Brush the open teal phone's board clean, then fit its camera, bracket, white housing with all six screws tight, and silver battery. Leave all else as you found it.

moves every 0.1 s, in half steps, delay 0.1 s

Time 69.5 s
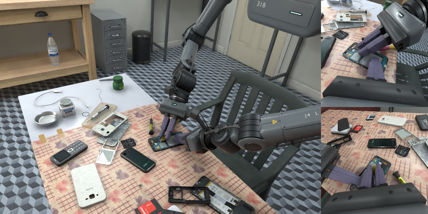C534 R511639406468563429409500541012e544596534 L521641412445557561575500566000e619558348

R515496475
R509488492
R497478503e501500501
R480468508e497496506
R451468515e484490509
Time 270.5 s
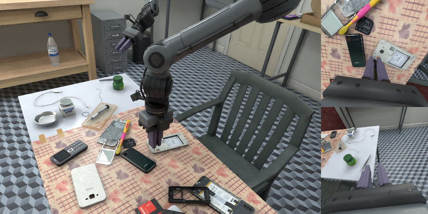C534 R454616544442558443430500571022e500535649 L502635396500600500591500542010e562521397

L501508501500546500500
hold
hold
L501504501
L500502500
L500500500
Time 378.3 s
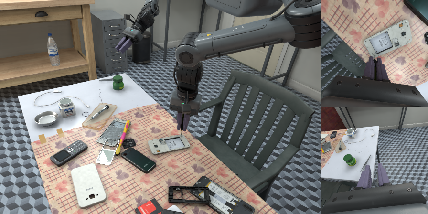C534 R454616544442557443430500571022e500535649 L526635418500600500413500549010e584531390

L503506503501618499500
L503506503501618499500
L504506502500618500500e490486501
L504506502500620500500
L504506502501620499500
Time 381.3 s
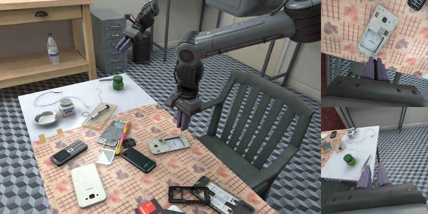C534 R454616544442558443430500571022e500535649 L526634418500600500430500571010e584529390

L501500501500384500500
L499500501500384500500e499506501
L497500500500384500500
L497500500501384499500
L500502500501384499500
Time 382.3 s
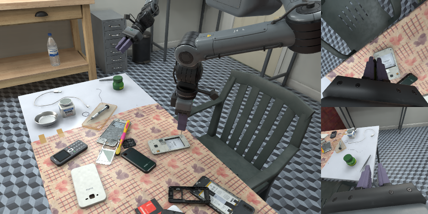C534 R454616544442558443430500571022e500535649 L525634418500600500498500400010e586536390

L501500499500384500500
L500502500500384500500e501506501
L500502500500392500500
L499502499500434500500
L501504499500478500500
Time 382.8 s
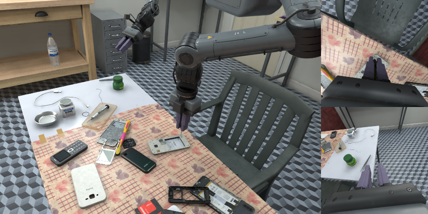C534 R454616544442558443430500571022e500535649 L525635418500600500580500440010e587539391

L501504501
L501504501500508500500
L503506503500550500500
L503506503500594500500
L503506503501612499500e493490498
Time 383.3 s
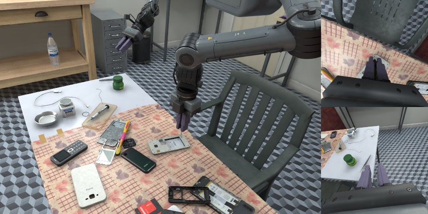C534 R454616544442557443430500571022e500535649 L525635418499600500555500417010e588539390

L503506503501618499500
L503506503500618500500
L503506503500618500500
L503506503499618499500e489488500
L503506503499618499500
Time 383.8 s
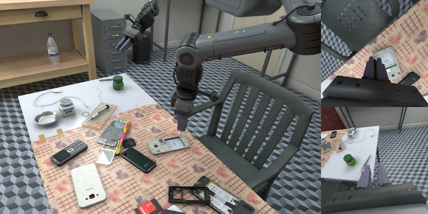C534 R454616544442557443430500571022e500535649 L525635418500600500450500414010e586535390

L503506503500618500500
L503506503500618500500
L503506503500618500500e492486500
L503506503501618499500
L503506503501618499500
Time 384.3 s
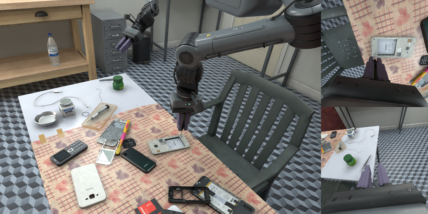C534 R454616544442557443430500571022e500535649 L526635418500600500400500507010e584532390

L504506502500618500500
L504506502500618500500
L504506502500618500500e490486501
L504506502500620500500
L504506502500620500500
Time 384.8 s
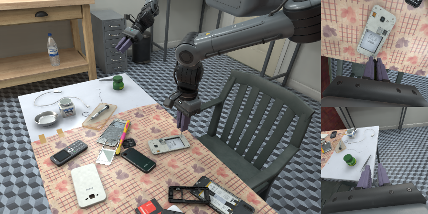C534 R454616544442557443430500571022e500535649 L526635418500600500452500588010e583530390

L503506500501618499500
L501506501500618497500e487486501
L501506501500618500500
L501506501500618500500
L501506501500618500500e490482501
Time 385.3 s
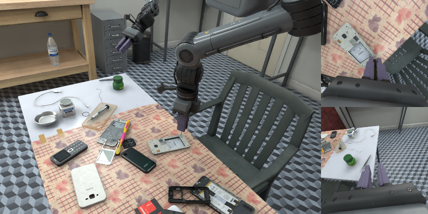C534 R454616544442558443430500571022e500535649 L526635418500600500566500575010e581526390

L501506501500618500500
L501506501501618499500
L501506501501610499500
L501506501500570500500
hold
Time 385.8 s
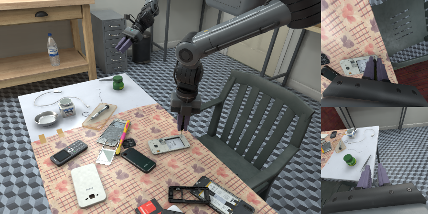C534 R454616544442557443430500571022e500535649 L526635418500600500599500489010e579522390

hold
hold
L501502501
L500500500
L500498500
L500496500500494500500
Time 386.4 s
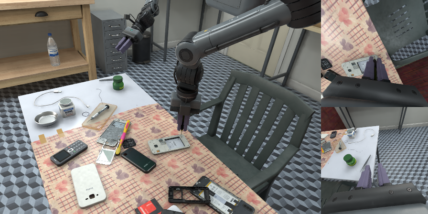C534 R454616544442558443430500571022e500535649 L526635418500600500599500487010e579522390

L500496500500452500500
L500498500500406500500e503510500
L501500501500388500500
L501500501500386500500
L503502500500384500500
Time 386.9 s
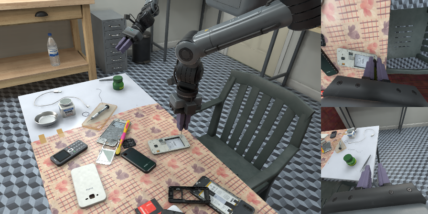C534 R454616544442558443430500571022e500535649 L526634418500600500584500554010e581525390

L501500499500384500500e507510499
L500500500500384500500
L499500501500384500500
L500500503500384500500
L501500501500384500500e501510501
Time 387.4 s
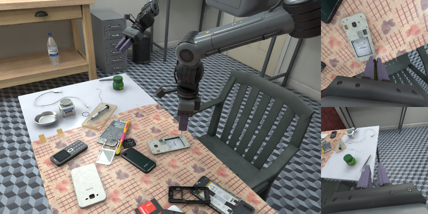C534 R454616544442558443430500571022e500535649 L526634418500600500489500599010e583528390

L500500500500384500500
L497500500500384500500
L500500500500384500500
L500500500500384500500e501510501
L499500501500384500500
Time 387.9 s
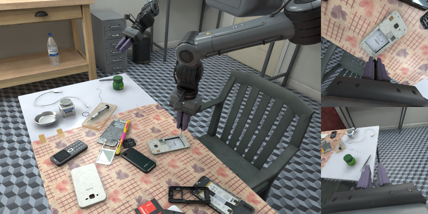C534 R454616544442558443430500571022e500535649 L526634418500600500406500534010e584531390

L497500500500384500500
L500500500500384500500
L500500500500384500500e501508501
L500500500501384499500
L499500499500384500500
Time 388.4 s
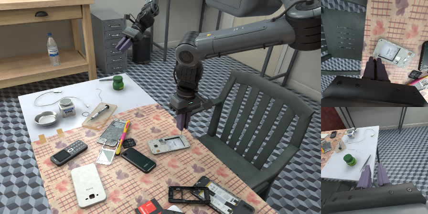C534 R454616544442558443430500571022e500535649 L526634418500600500428500430010e585534390

L500502500500384500500
L500500500500384500500e503504500
L500500497500384500500
L499500499500384500500
L501502499500384500500
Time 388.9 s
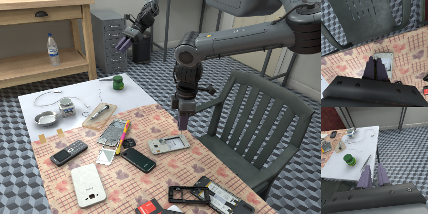C534 R454616544442558443430500571022e500535649 L525635418500600500531500405010e587537390

L500502500500392500500
L500502500500434500500
L500504500500476500500
L501504501
L501504501500508500500e499494499
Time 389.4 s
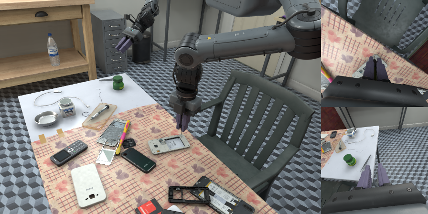C534 R454616544442558443430500571022e500535649 L525635418500600500582500442010e587539391

L501506501500550500500e496490498
L503506503500594500500
L503506503500614500500
L503506503500618500500
L503506503501618499500e492490500
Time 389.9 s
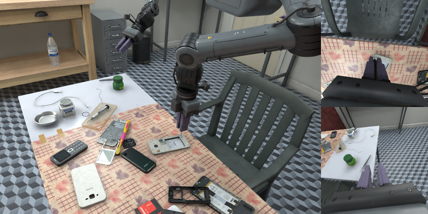C534 R454616544442557443430500571022e500535649 L525635418500600500536500407010e587537390

L503506503500618497500
L503506503500618500500
L503506503500620500500
L503506503500620500500e493486498
L503506503500618500500
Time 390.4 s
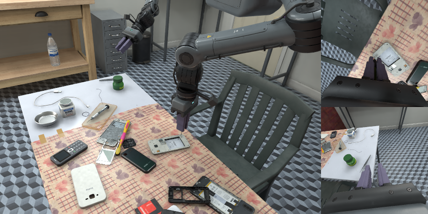C534 R454616544442558443430500571022e500535649 L525635418500600500424500435010e585534390

L503506503500618500500
L503506503500618500500
L503506503499618499500e489484500
L503506503499620499500
L504506502501618499500
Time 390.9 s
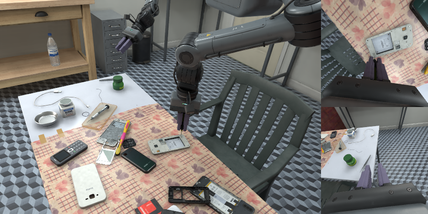C534 R454616544442557443430500571022e500535649 L526635418500600499408500539010e583530390

L504506502501618499500
L504506502500618500500
L504506502500618500500e490484501
L504506502501618499500
L503506500501618499500
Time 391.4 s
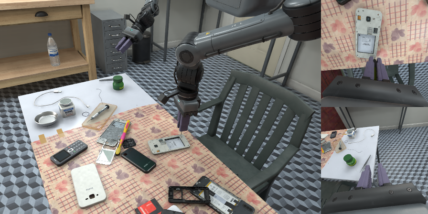C534 R454616544442557443430500571022e500535649 L526635418499600500495500600010e582527390

L503506500501618499500
L503506500500618500500
L501506501500620500500e484486504
L501506501499620499500
L501506501499618499500
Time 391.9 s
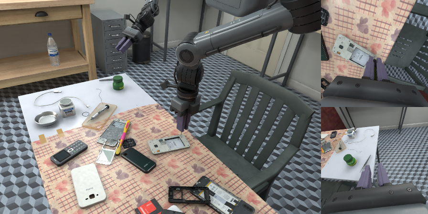C534 R454616544442558443430500571022e500535649 L526635418500600500588500548010e579523390

L501506501500608500500
L501506501501570499500
hold
L501506501500506500500
hold
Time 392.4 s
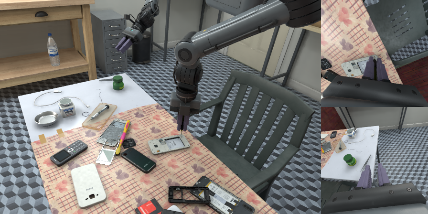C534 R454616544442557443430500571022e500535649 L526635418500600500599500487010e578521390

hold
L501500501
L500496500500492500500
L501496499500450500500e504502499
L501498499500406500500
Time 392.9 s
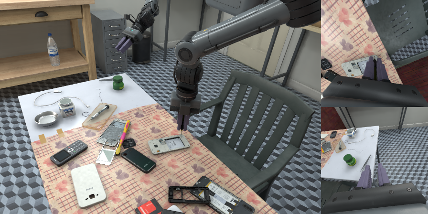C534 R454616544442558443430500571022e500535650 L526635418500600500600500495010e578522390

L500500500500388500500
L501500501500386500500e507512499
L501500501500386500500
L500500500500384500500
L500500500500384500500
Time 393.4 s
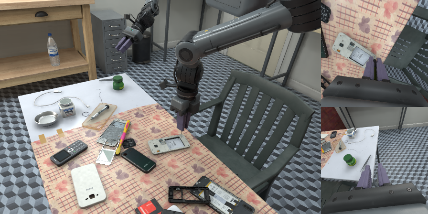C534 R454616544442558443430500571022e500535649 L526635418500600500553500585010e581526390

L500500500499384501500e507510499
L500500500500384500500
L500500503500384500500
L499500501500384500500
L500500500500384500500e503506500
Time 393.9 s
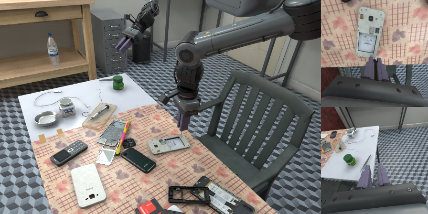C534 R454616544442558443430500571022e500535649 L526635418500600500456500590010e583529390

L500500500500384500500
L499500501500384500500
L500500500500384500500
L500500500500384500500
L500500500500384500500e501508501
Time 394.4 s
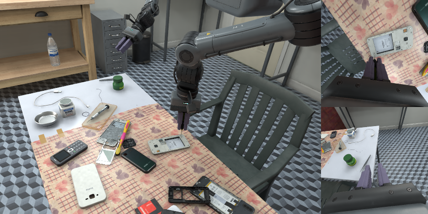C534 R454616544442558443430500571022e500535649 L526634418500600500401500490010e585533390

L499500499500384500500
L497500500500384500500
L500502500501384499500
L500500500500384500500e501508501
L499500499500384500500
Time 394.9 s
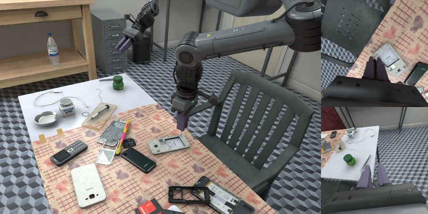C534 R454616544442558443430500571022e500535649 L526635418500600500465500406010e586535390

L499500499500384500500
L500500500500382500500
L500500500500384500500e503506500
L501502499500392500500
L500502497500434500500
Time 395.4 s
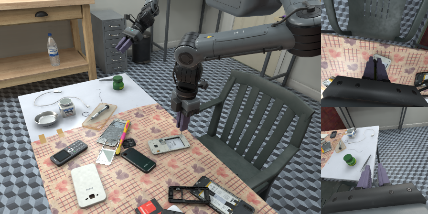C534 R454616544442558443430500571022e500535649 L526635418500600500560500420010e587538390

L500504500500478500500
L501504501500496500500
L503504503500508500500
L503506503500550500500
L503506503500594500500
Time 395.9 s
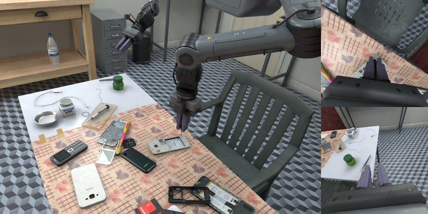C534 R454616544442557443430500571022e500535650 L526635418500600500577500436010e587538390

L503508503501614499500e493486498
L504508504501618499500
L504510504500618500500
L505510506500618500500
L505512506500618497500
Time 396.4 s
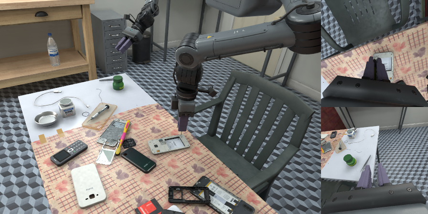C534 R454616543442557443430500571022e500535649 L525635418499600500481500402010e586536390

L505512506500618497500e489488500
L505512506501618499500
L507512504501618499500
L507512504500620500500
L507512504500620500500e490490501
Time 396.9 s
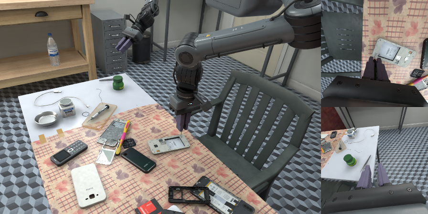C534 R453616543442557443430500571022e500535649 L526635418500600500404500474010e585533390

L507512504500618497500
L506512503500618497500
L506512503500618500500
L507512502500618500500
L507512502501618499500e490486501
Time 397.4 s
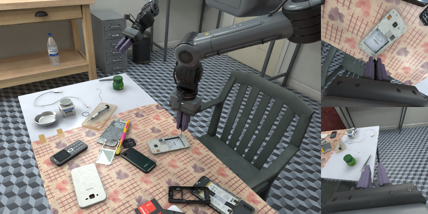C534 R453616543442557443430500571022e500535649 L526635418499600499434500575010e583529390

L506512500501620499500
L504512502500620500500
L504512502499618499500
L504512502499618499500e486488502
L504512502501618499500e484488504
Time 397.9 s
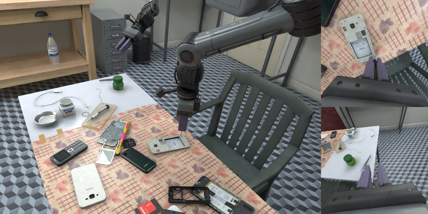C534 R454616543442558443430500571022e500535649 L526635418500600499538501592010e580525390

L504512502501620499500e489488502
L504510502500618500500e494502503
L504510502499618499500e496502501
L504510502499610499500
L504510502501570499500
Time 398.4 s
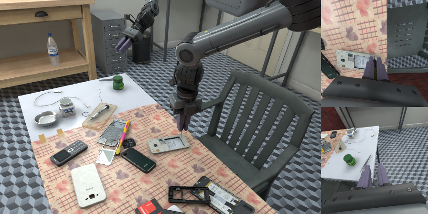C534 R454616543442557443430500571022e500535649 L526635418500600500600500507010e579523390

hold
hold
hold
L503508503
L503506503
L501500501
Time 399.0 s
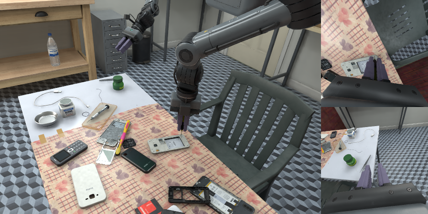C534 R454616543442557443430500571022e500535649 L526635418500600500599500487010e579522390

L501492501500498500500
L496484504500488500500
L490478507500472500500
L482484516500444500500
L475492526500418500500
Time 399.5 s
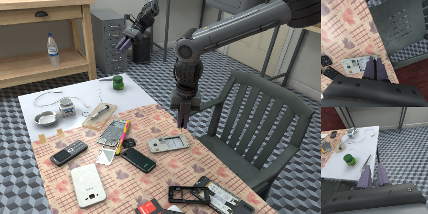C534 R454616544442558443430500571022e500535649 L525632419500600500600500498010e579522390

L472498532500404500500
L472502532500400500500
L471502530500398500500e464514514
L471500530500396500500
L471500533500396500500
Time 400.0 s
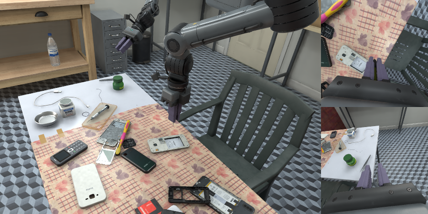C534 R454616544442558443430500571022e500536649 L517632428500600500557500582010e570526394

L472502534500396500500
L471502533500398500500
L469500531500398500500
L469500531500392500500e465516521
L469502534499388499500
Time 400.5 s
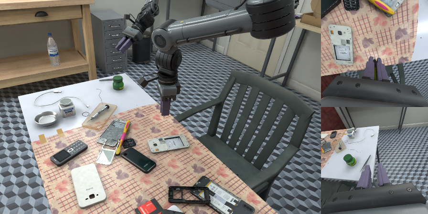C534 R454616544442558443430500571022e500535649 L509632437500600500462500592010e562532398

L468502536500392500500
L469502534500396500500e467510523
L469500531499396501500e461498526
L468500530499396501500e468506524
L471500530500396500500e467502526
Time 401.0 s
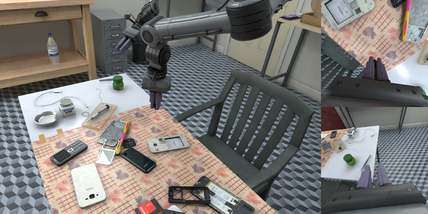C534 R454616544442558443430500571022e500535649 L500632446500600500401500515010e552536405

L471502530501396499500e468506527
L469500531500398500500e466500529
L472500532500398500500e469504529
L469500531500396500500e468500530
L471502530500396500500e469502531
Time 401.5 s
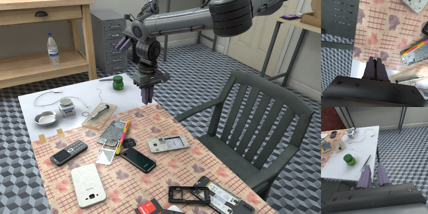C534 R454616544442558443430500571022e500535649 L492632455500600500433500426010e543536413

L469500529500398500500e473502530
L471502530500400500500e472500532
L474504527500406500500e478510529
L478504523500420500500e485518525
L487506515500448500500
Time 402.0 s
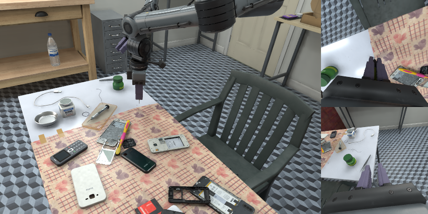C534 R454616544442558443430500571022e500536649 L484633462500600500513500401010e537537420

L494508508500474500500
hold
hold
hold
L499506499
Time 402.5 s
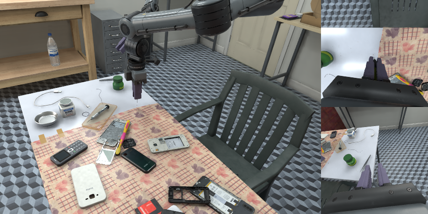C534 R454616544442558443430500571022e500535649 L482634465500600500538500407010e536540423

L499512499500498500500
L500514500
L500510503499500501500
L500506503
L500502503
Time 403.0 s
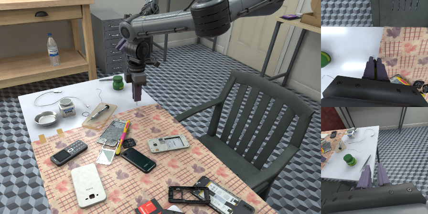C534 R454616544442558443430500571022e500535649 L482637465500600500538500408010e536541424

L500502503
L500500503
L500494503
L499488501
L499482499
